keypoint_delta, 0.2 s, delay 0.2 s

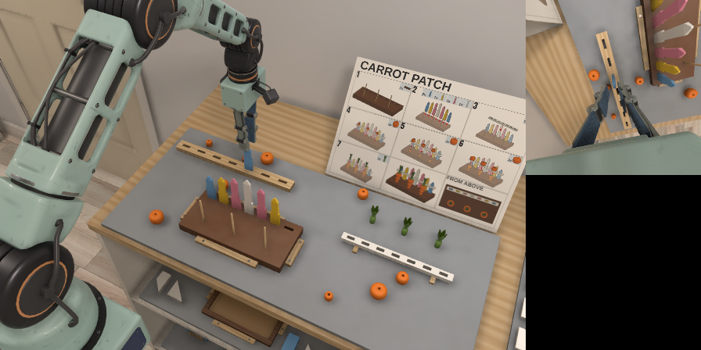R -60 781 841, 0 100 0, -47 -1 -88, 22. Base. Camera 912, -2 73 68, 100 3 0

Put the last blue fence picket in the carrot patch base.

R498531499501500501501500501
